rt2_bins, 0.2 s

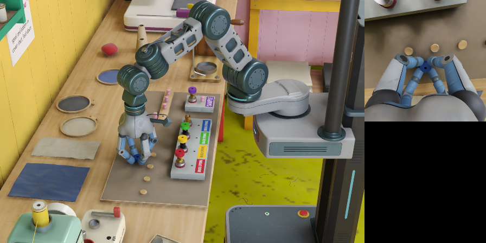R 548 311 30, 0 0 -100, 84 54 0, 21, tips 0 -19 157, 20 0 158, 0 21 157, -20 0 157. Base. Camera 366 1797 1096, 3 -84 -54, -100 -2 -1

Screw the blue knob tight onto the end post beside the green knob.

0 120 119 139 128 128 191 246 128 128 128 128 128 128 128 128 128 128 128 128 128 128 128
